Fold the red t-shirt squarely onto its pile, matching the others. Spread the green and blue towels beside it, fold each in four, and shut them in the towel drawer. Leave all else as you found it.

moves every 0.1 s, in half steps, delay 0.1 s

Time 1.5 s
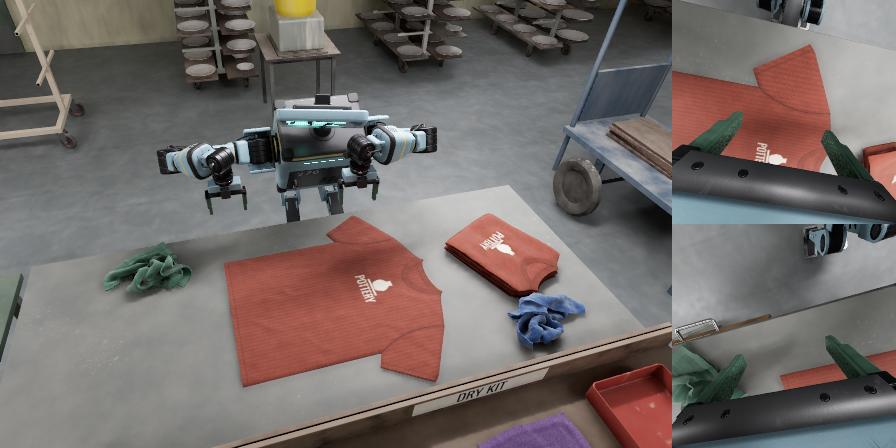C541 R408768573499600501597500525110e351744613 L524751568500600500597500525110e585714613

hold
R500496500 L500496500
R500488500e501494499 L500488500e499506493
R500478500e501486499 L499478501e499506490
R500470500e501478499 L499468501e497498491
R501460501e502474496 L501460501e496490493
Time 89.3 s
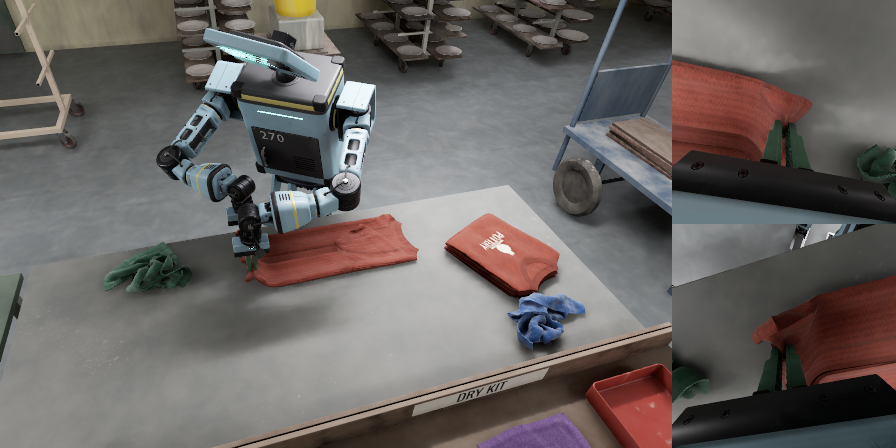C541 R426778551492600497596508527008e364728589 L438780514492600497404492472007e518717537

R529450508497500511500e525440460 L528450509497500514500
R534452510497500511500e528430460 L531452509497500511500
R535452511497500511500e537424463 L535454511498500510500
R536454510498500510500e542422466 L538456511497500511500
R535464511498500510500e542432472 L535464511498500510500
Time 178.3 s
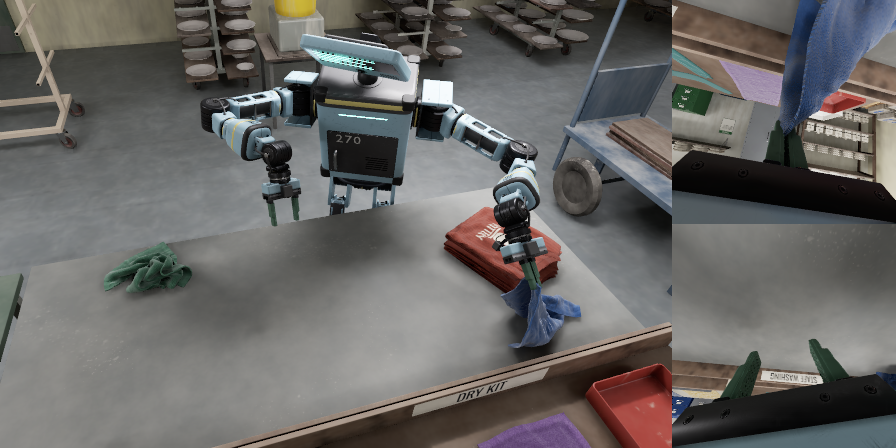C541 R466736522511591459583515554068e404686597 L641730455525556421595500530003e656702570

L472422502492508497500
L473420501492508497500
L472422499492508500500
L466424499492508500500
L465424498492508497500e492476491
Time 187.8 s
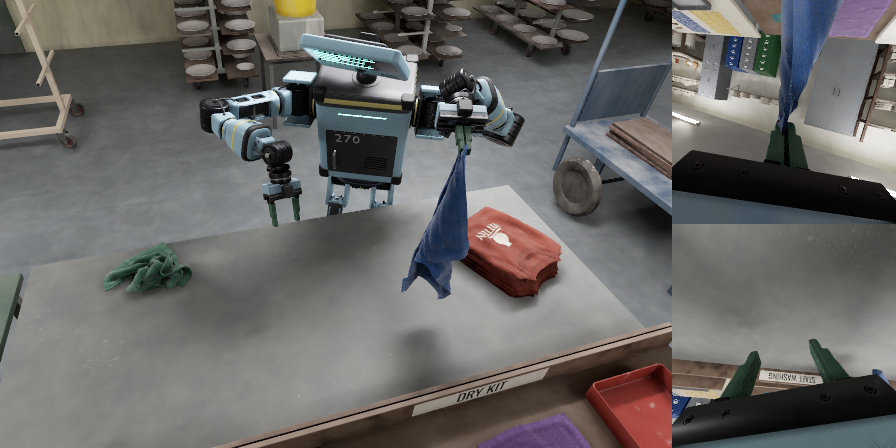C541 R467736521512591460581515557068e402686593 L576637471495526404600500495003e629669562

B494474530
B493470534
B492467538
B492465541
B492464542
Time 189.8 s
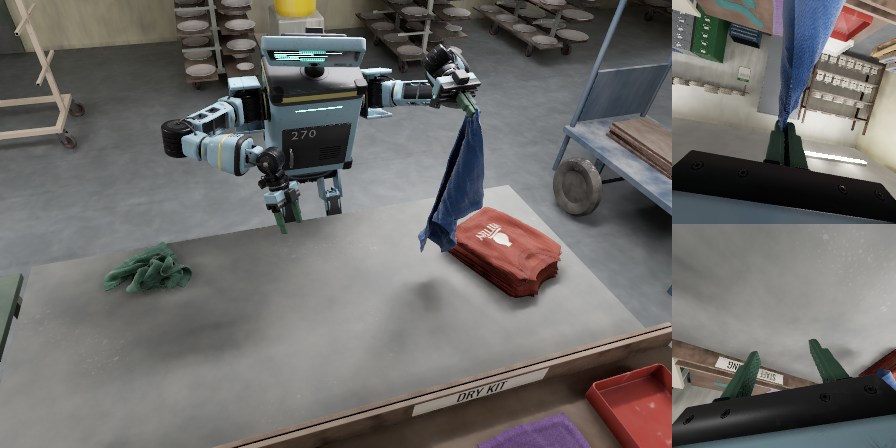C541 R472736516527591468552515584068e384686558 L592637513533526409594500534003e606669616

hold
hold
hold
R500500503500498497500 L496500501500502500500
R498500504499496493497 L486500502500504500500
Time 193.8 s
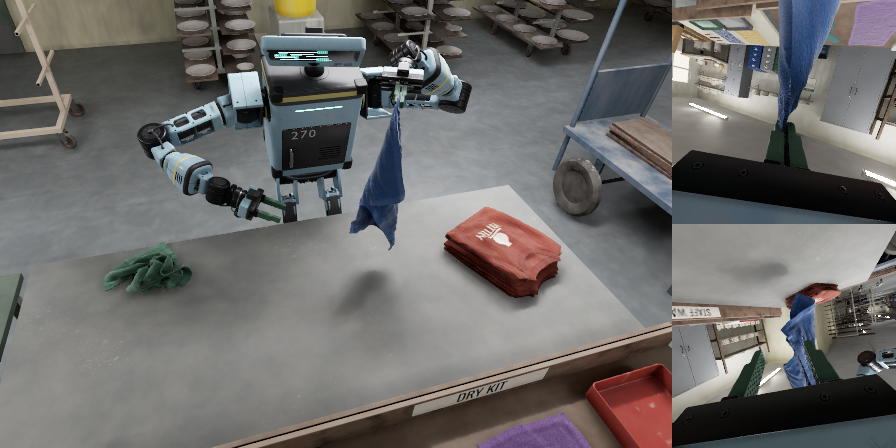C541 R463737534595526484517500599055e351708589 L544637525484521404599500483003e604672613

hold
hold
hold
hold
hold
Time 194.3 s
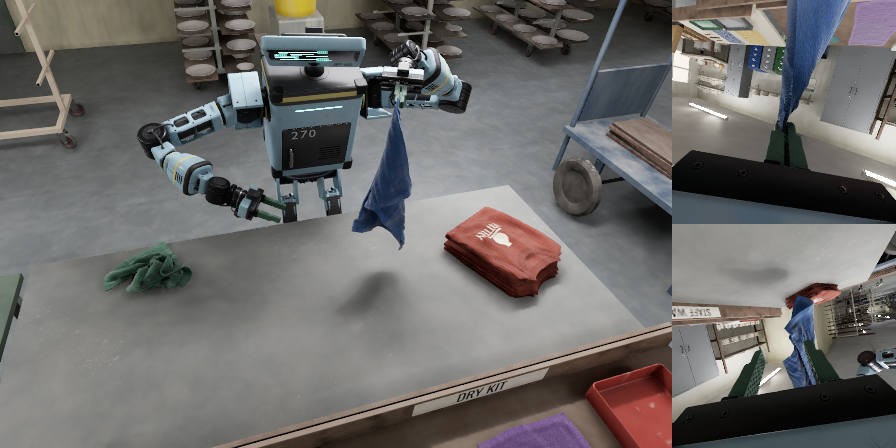C541 R463737534595526484517500599055e351708589 L544637525484521404599500483003e604672613

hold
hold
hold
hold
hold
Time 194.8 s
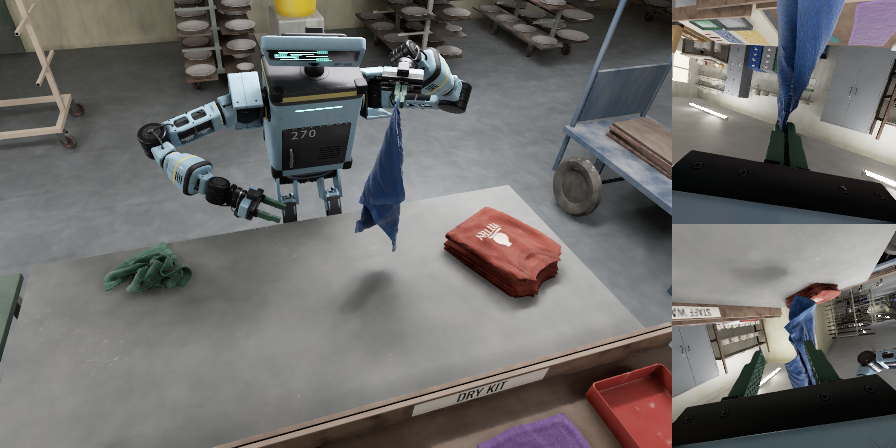C541 R463737534595526484517500599055e351708589 L544637525484521404599500483003e604672613

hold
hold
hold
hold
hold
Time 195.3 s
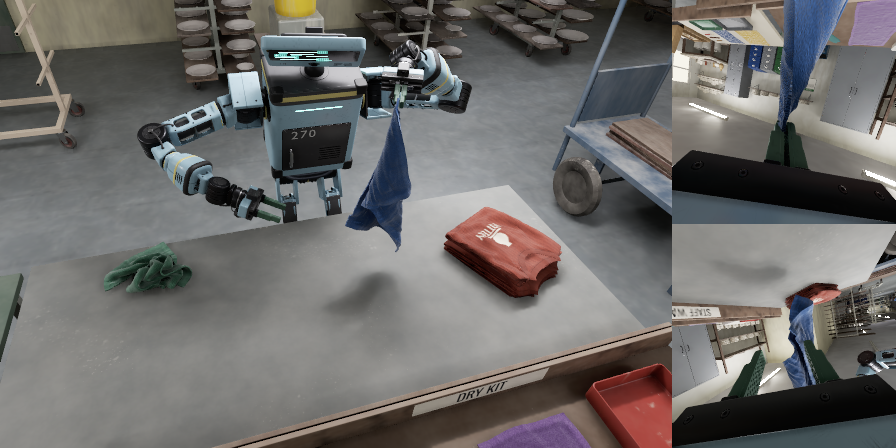C541 R463737534595526484517500599055e351708589 L544637525484521404599500483003e604672613

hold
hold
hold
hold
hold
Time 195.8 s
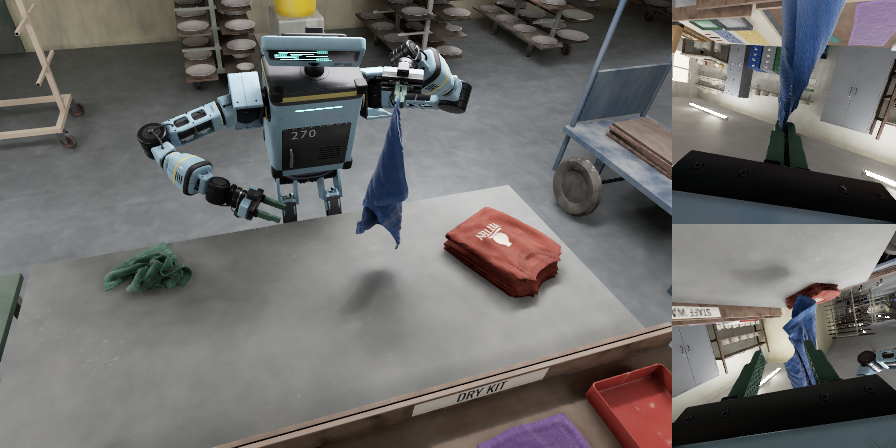C541 R463737534595526484517500599055e351708589 L544637525484521404599500483003e604672613

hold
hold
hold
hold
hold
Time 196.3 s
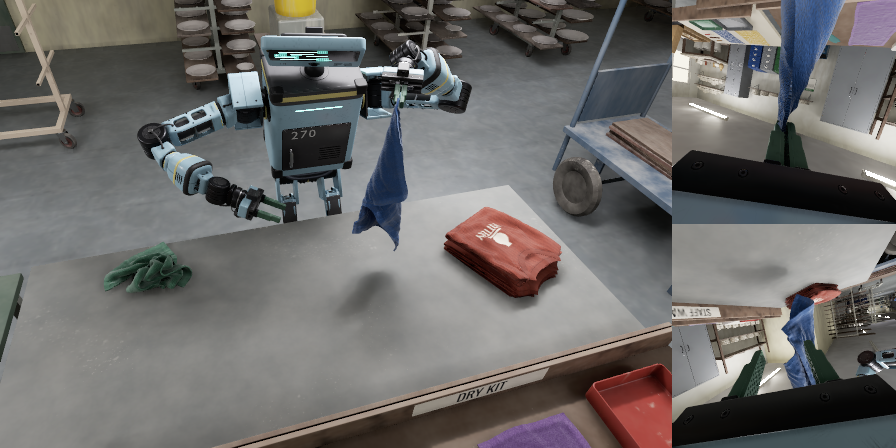C541 R463737534595526484517500599055e351708589 L544637525484521404599500483003e604672613

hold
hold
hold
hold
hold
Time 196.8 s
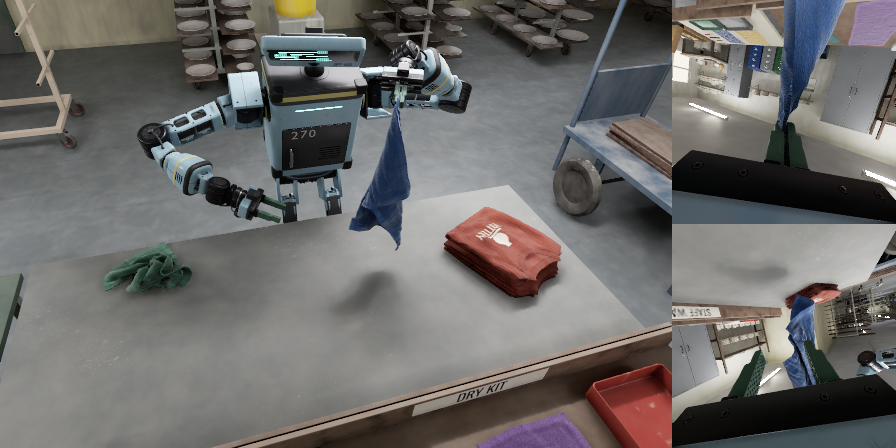C541 R463737534595526484517500599055e351708589 L544637525484521404599500483003e604672613

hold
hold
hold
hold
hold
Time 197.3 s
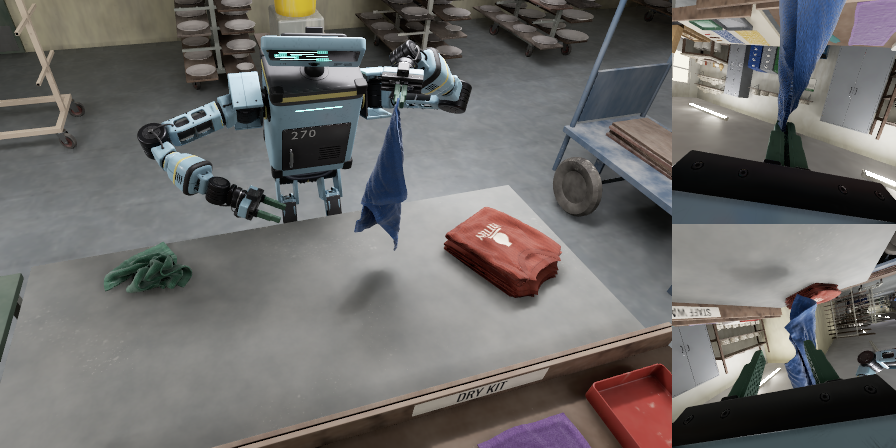C541 R463737534595526484517500599055e351708589 L544637525484521404599500483003e604672613

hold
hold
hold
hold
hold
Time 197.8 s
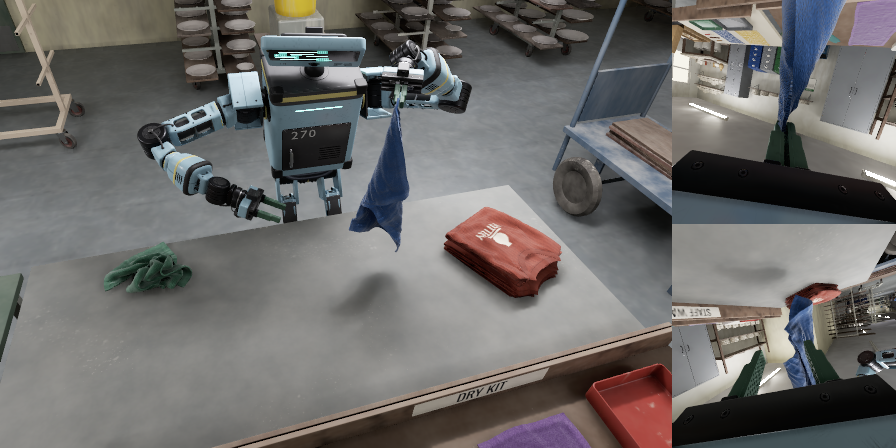C541 R463737534595526484517500599055e351708589 L544637525484521404599500483003e604672613

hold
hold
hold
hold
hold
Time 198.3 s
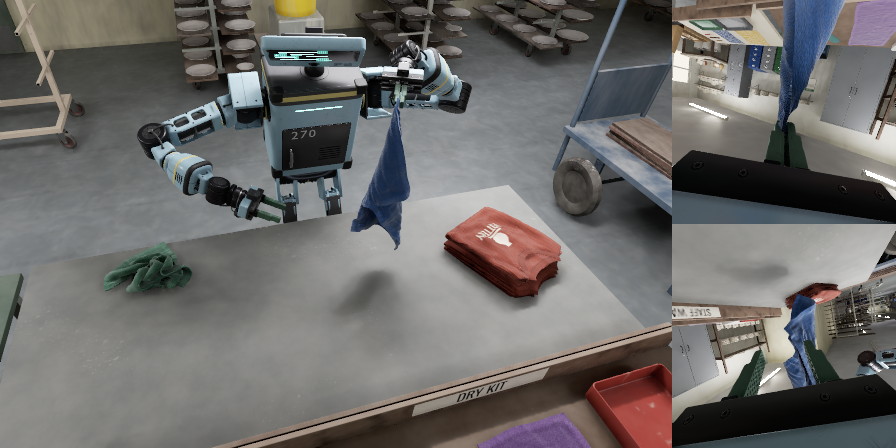C541 R463737534595526484517500599055e351708589 L544637525484521404599500483003e604672613

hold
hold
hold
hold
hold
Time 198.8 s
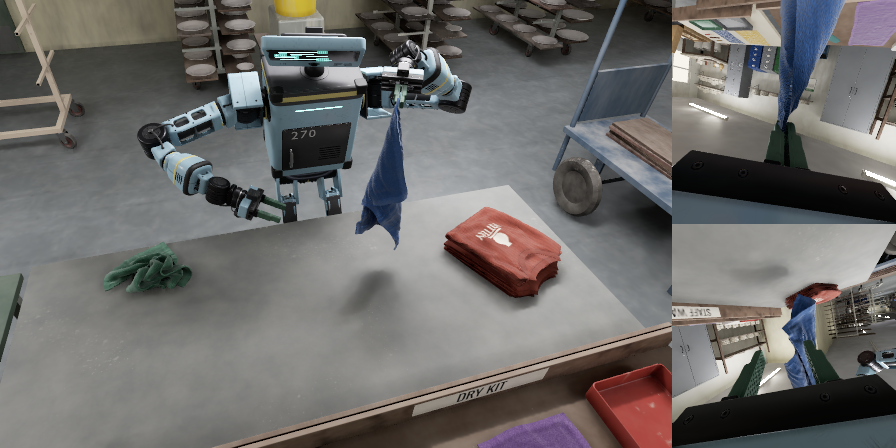C541 R463737534595526484517500599055e351708589 L544637525484521404599500483003e604672613

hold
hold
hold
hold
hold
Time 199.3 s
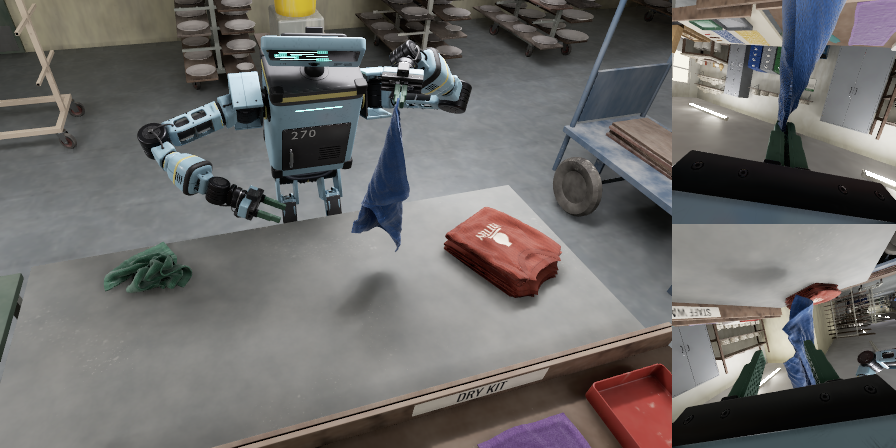C541 R463737534595526484517500599055e351708589 L544637525484521404599500483003e604672613

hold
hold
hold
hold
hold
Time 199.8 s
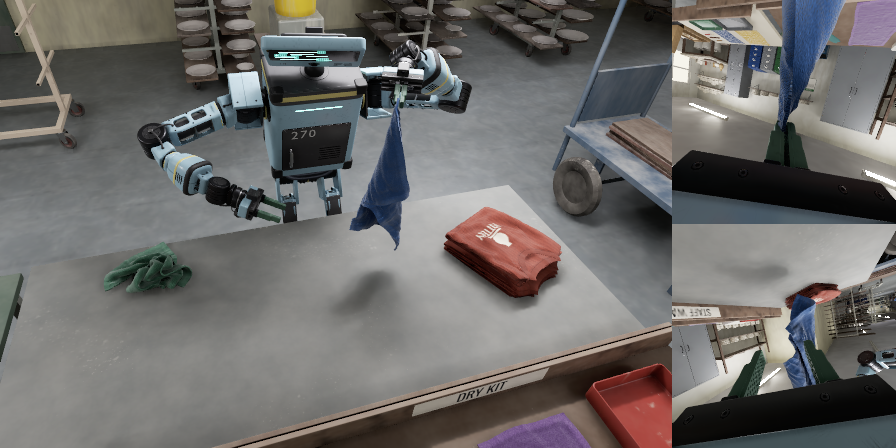C541 R463737534595526484517500599055e351708589 L544637525484521404599500483003e604672613

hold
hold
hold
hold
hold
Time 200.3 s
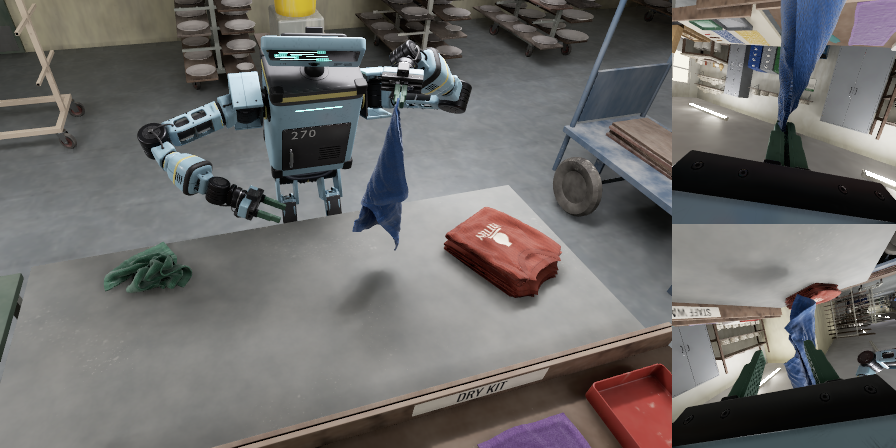C541 R463737534595526484517500599055e351708589 L544637525484521404599500483003e604672613

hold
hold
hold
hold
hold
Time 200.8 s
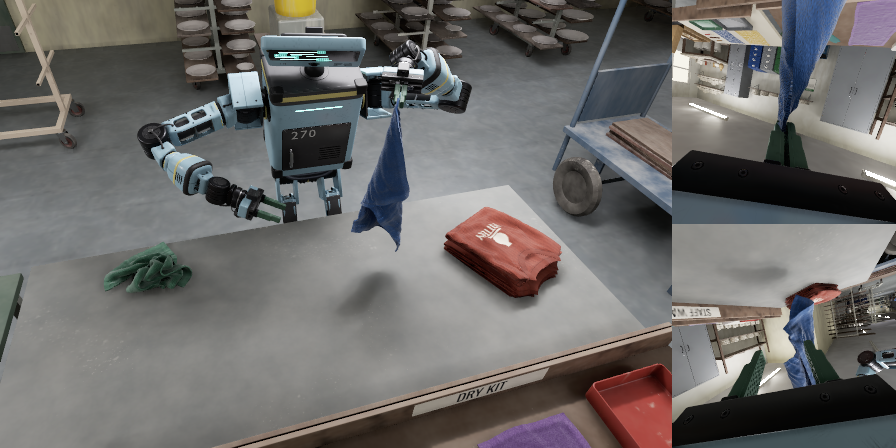C541 R463737534595526484517500599055e351708589 L544637525484521404599500483003e604672613

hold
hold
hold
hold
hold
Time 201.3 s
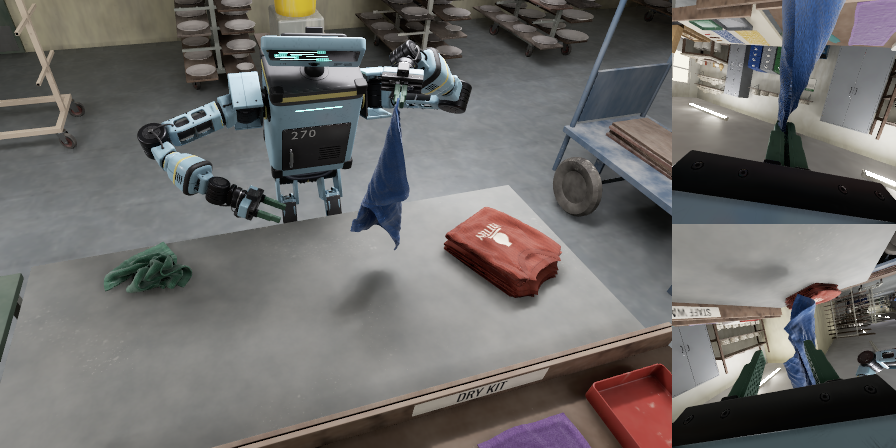C541 R463737534595526484517500599055e351708589 L544637525484521404599500483003e604672613

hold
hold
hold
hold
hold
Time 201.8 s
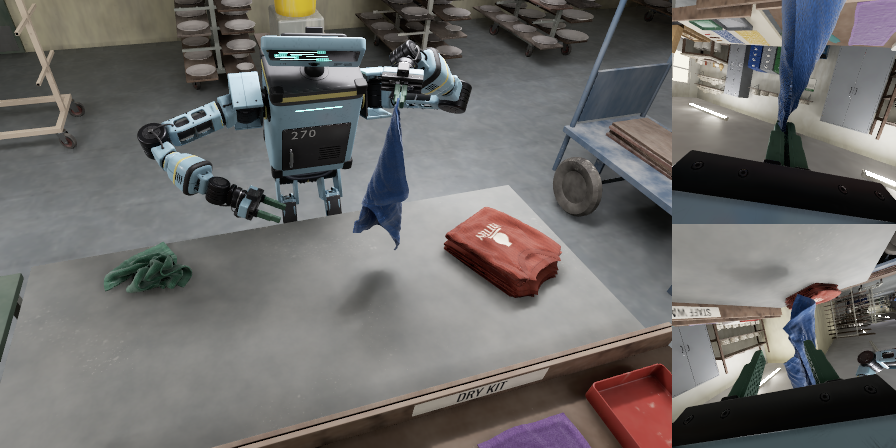C541 R463737534595526484517500599055e351708589 L544637525484521404599500483003e604672613

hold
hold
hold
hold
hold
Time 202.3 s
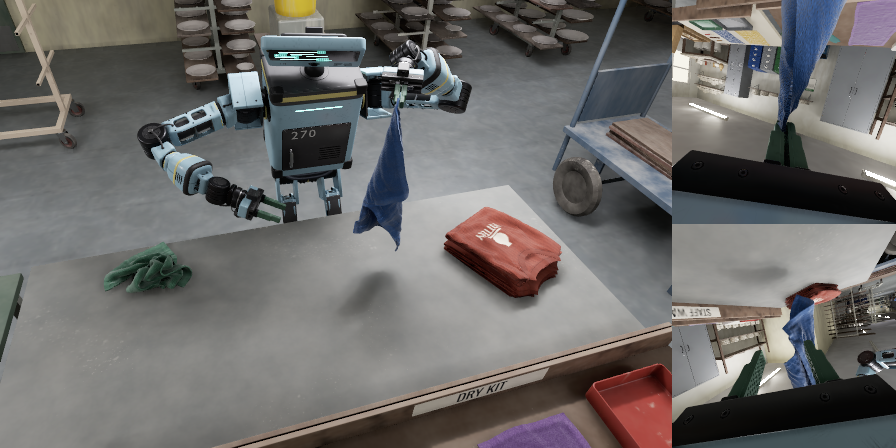C541 R463737534595526484517500599055e351708589 L544637525484521404599500483003e604672613

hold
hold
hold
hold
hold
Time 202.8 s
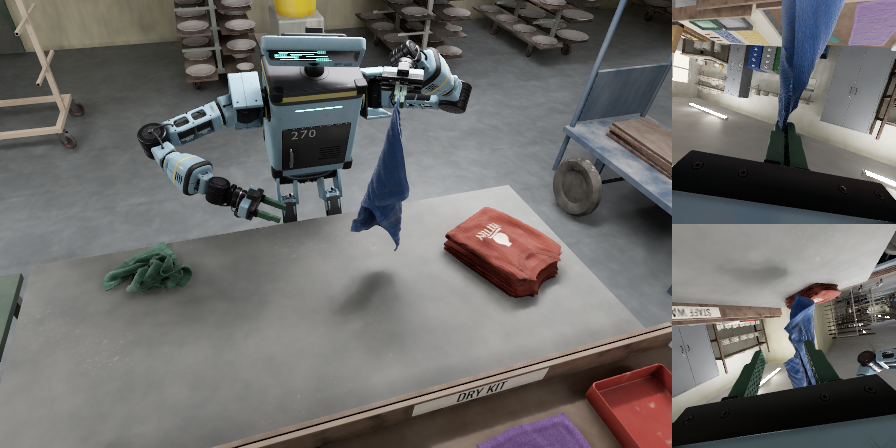C541 R463737534595526484517500599055e351708589 L544637525484521404599500483003e604672613

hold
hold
R504500496501498499500
R510498490500496500500
R519498482500492500500
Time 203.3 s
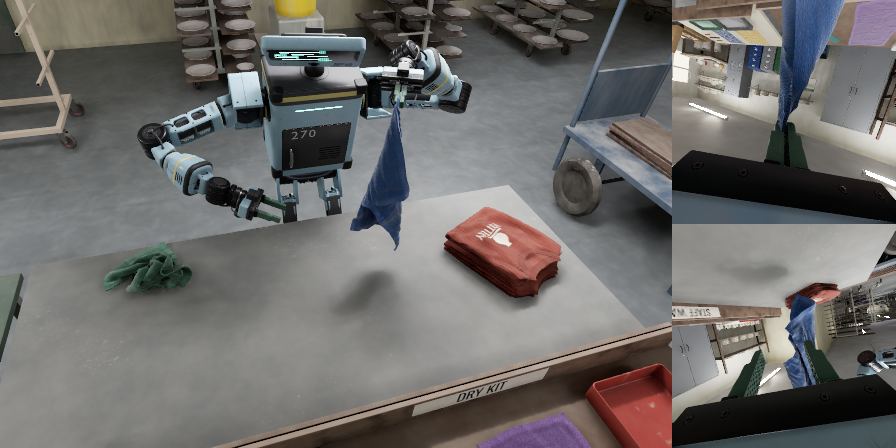C541 R464737533595526485516500599055e352709588 L544637525484521404599500483003e604672613

R528500477500486500503
R536500471500482503500
R542498469500482503500
R545498472500480500500
R546500473500478500504
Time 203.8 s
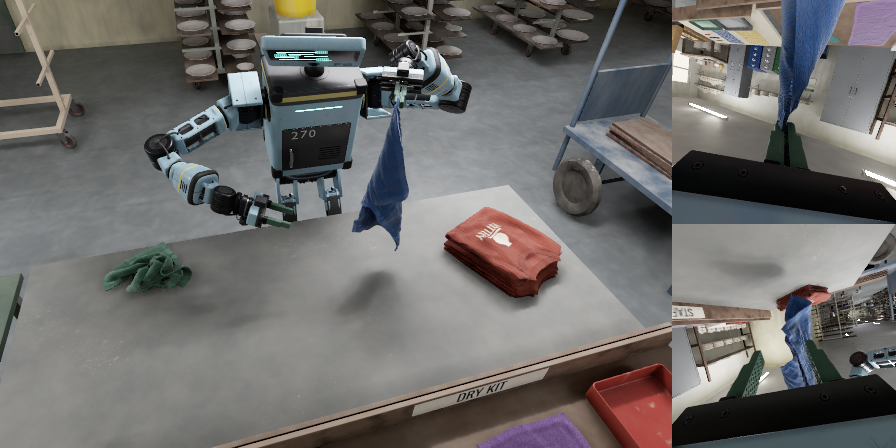C541 R473737526596527499501500600058e364714575 L544637525484521404599500483003e604672613

R547500475500478503500
R550500477500478503500
R551500485500476503500
R553500489500474503503
R554500496500474500500
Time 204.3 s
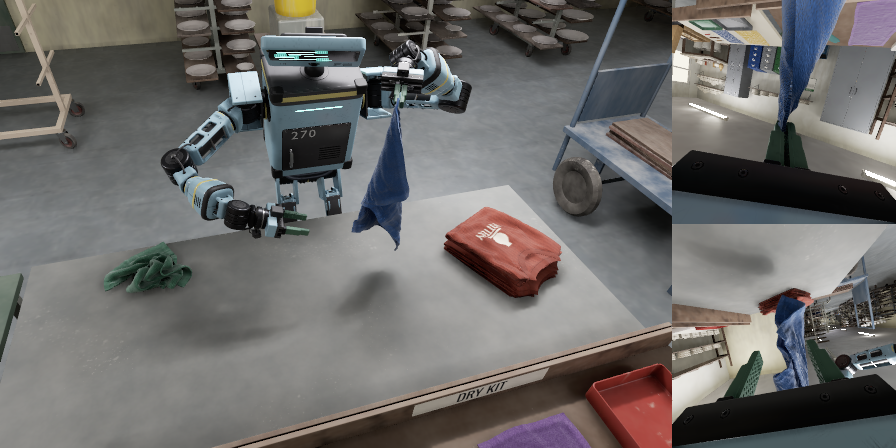C541 R486736520594529521478500598065e382718562 L544637525484521404599500483003e604672613

R552502503500474500500
R551504510500478503500
R552502517500482503500
R552506520499486501500
R552512520499488501500
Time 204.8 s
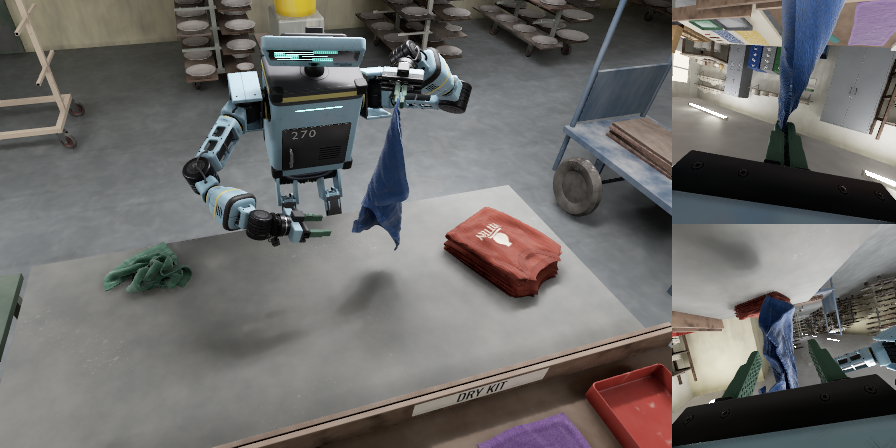C541 R502737523586530541457500590065e400720555 L544637525484521404599500483003e604672613

R550516521499490501500
R547518521499490501500e541502491
R540516522500492500500e536500494
R533512521500494500500e530504497
R524508516500496500500
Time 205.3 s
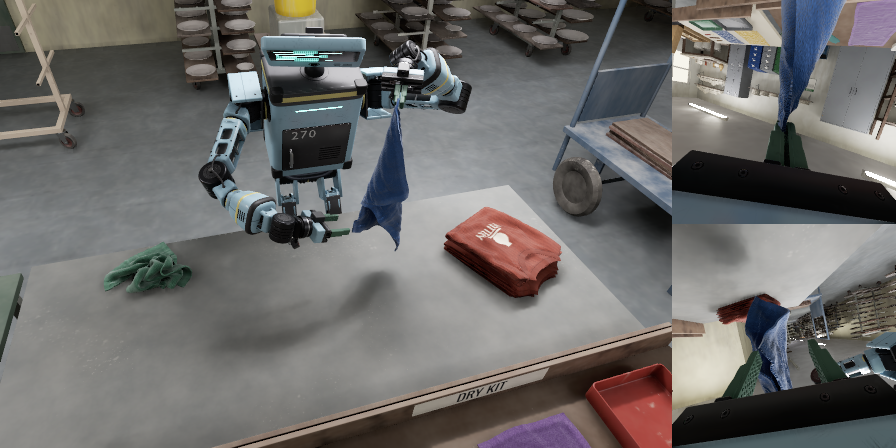C541 R514741529582530548449500586065e411721553 L544637525484521404599500483003e604672613

R515510510
hold
R501500501500498500500
hold
R500500500
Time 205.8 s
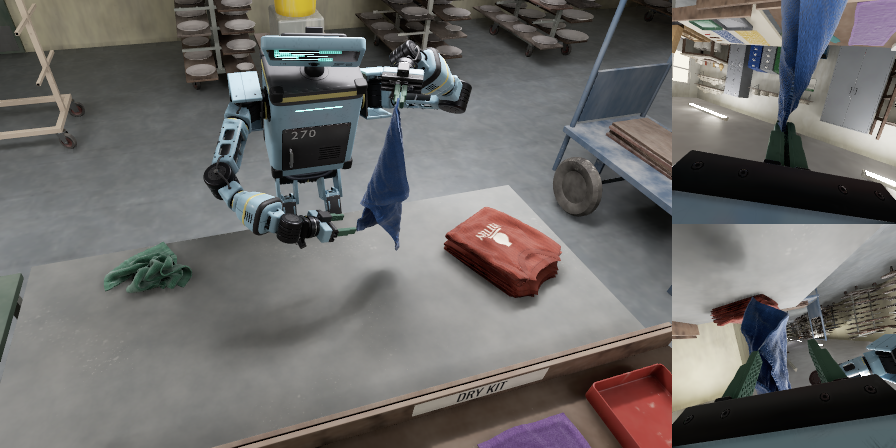C541 R516742530581530550448500585065e413722553 L544637525484521404599500483003e604672613

hold
hold
hold
hold
hold
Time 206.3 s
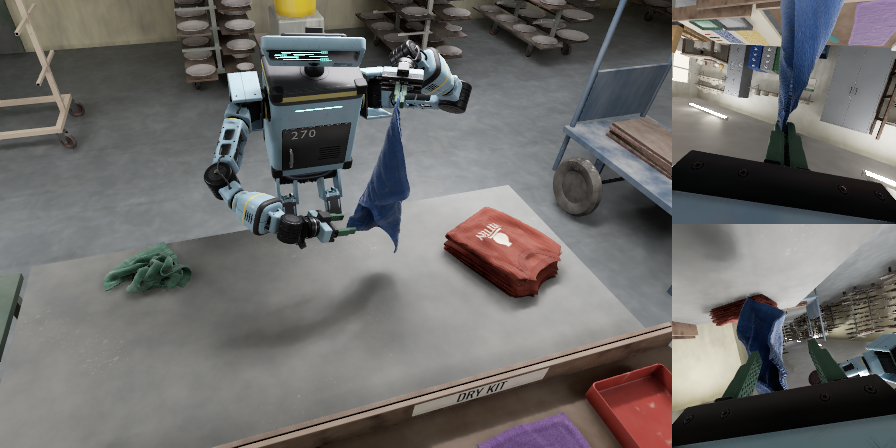C541 R516742530581530550448500585065e413722553 L544637525484521404599500483003e604672613

hold
hold
hold
hold
hold
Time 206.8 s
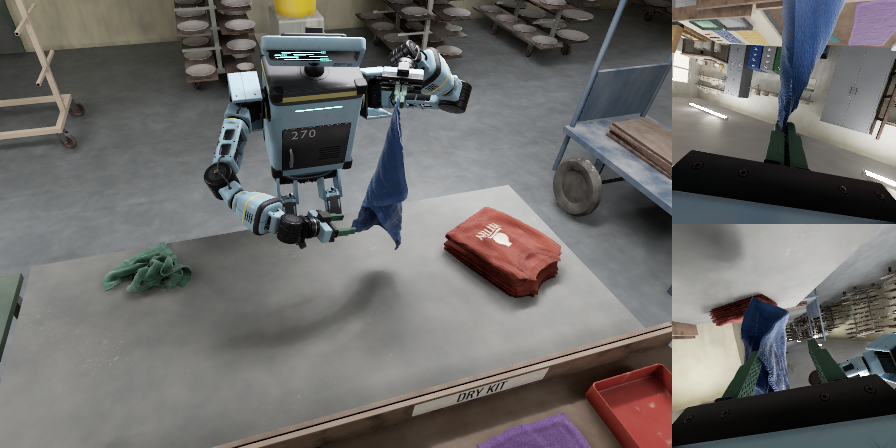C541 R516742530581530550448500585065e413722553 L544637525484521404599500483003e604672613

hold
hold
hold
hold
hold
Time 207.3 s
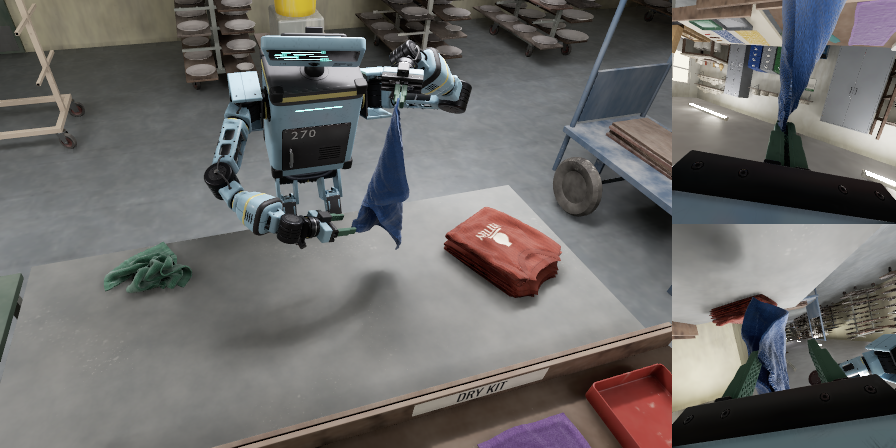C541 R516742530581530550448500585065e413722553 L544637525484521404599500483003e604672613

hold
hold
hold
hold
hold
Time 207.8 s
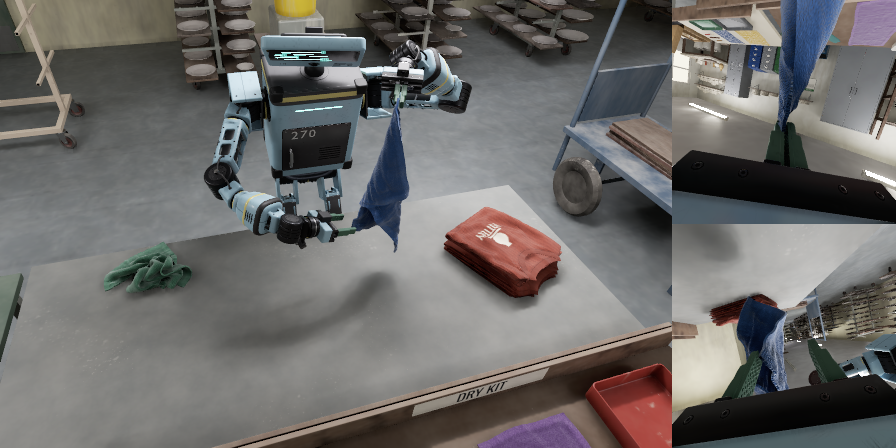C541 R516742530581530550448500585065e413722553 L544637525484521404599500483003e604672613

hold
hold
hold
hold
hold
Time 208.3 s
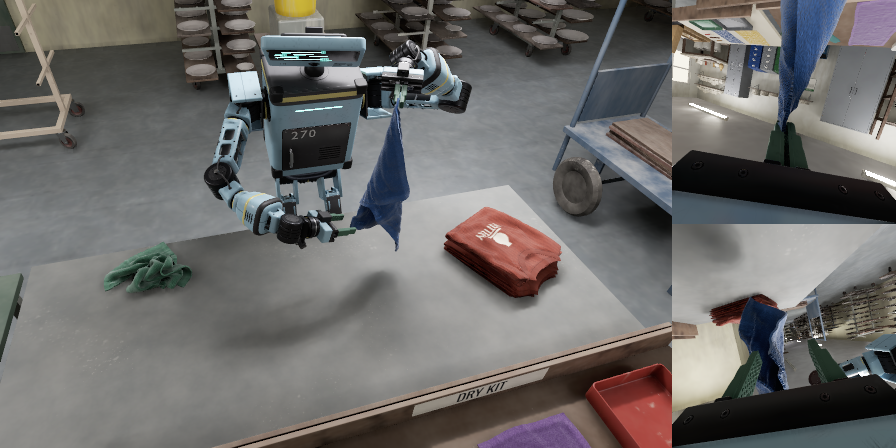C541 R516742530581530550448500585065e413722553 L544637525484521404599500483003e604672613

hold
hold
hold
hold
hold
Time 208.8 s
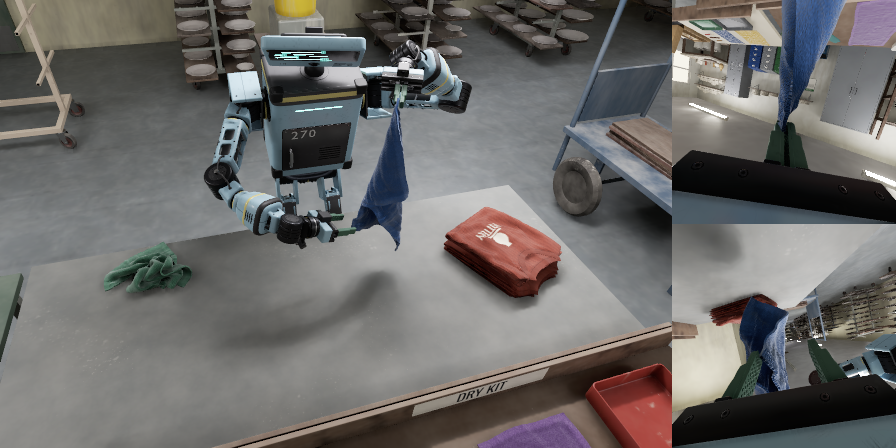C541 R516742530581530550448500585065e413722553 L544637525484521404599500483003e604672613

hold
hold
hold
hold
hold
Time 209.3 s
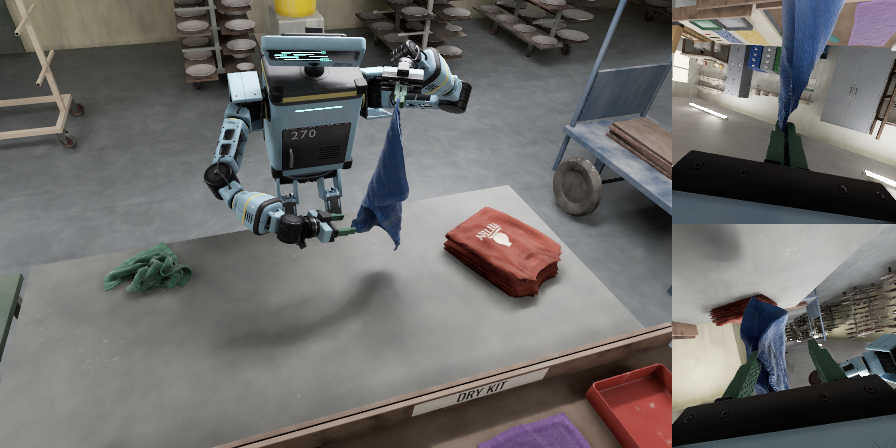C541 R516742530581530550448500585065e413722553 L544637525484521404599500483003e604672613

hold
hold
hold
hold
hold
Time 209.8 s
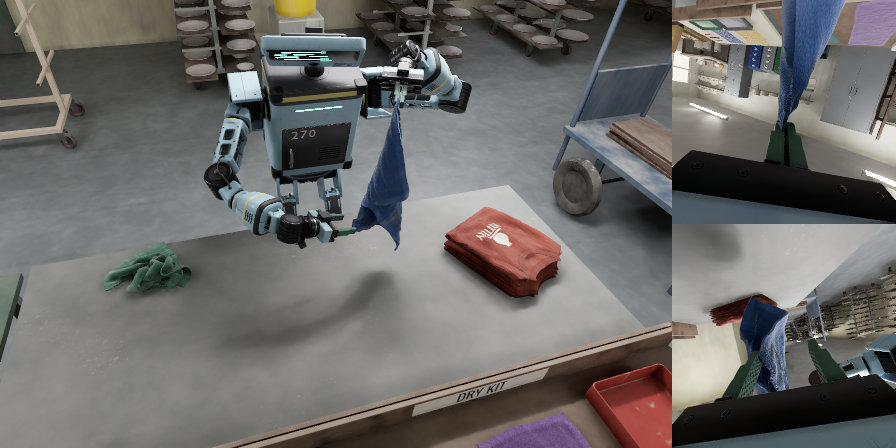C541 R516742530581530550448500585065e413722553 L544637525484521404599500483003e604672613

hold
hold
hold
R500500500500500500479
hold
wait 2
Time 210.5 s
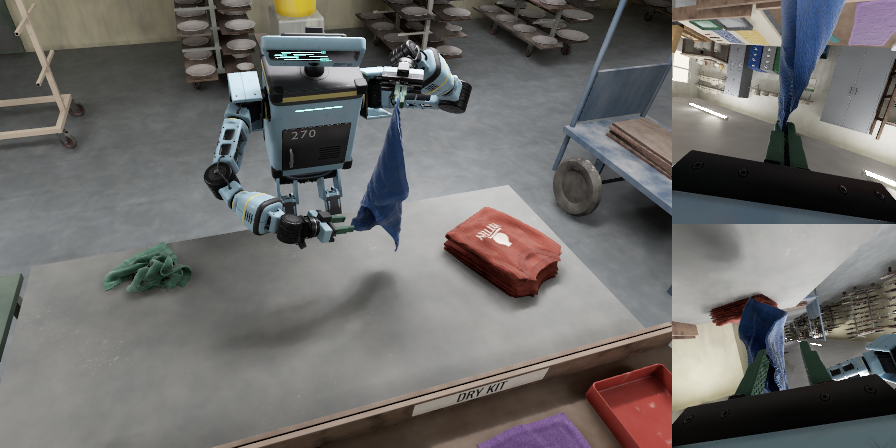C541 R516742530581530550448500585044e413722553 L544637525484521404599500483003e604672613

R500500500500500500478
hold
hold
hold
R500500500500500500478
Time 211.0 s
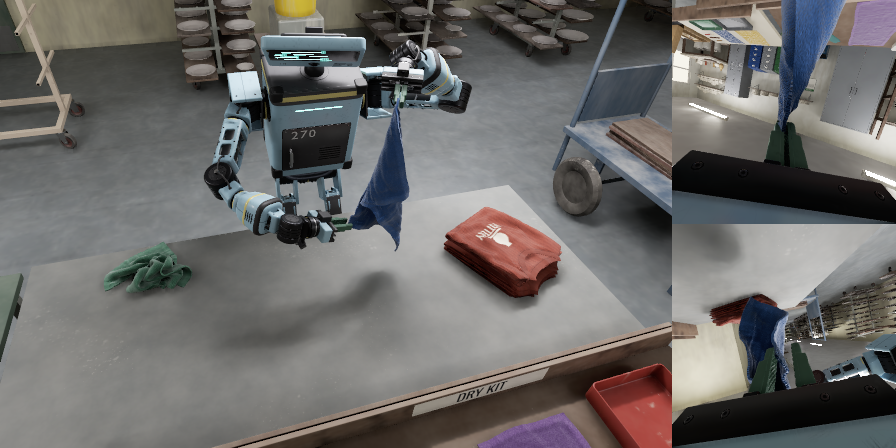C541 R516742530581530550448500585015e413722553 L544637525484521404599500483003e604672613

hold
hold
hold
hold
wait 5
R497498497497502503500 L503500500501498501500
